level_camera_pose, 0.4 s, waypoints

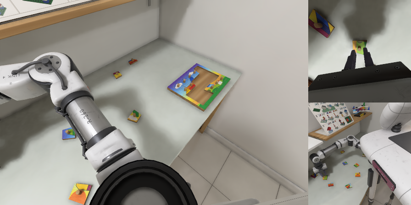R -557 455 96, 0 100 0, 94 0 34, 23. Base. Camera 506, 0 77 63, 100 0 0
R361614274500600500594500534023 B500500500

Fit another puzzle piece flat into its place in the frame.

R361616274
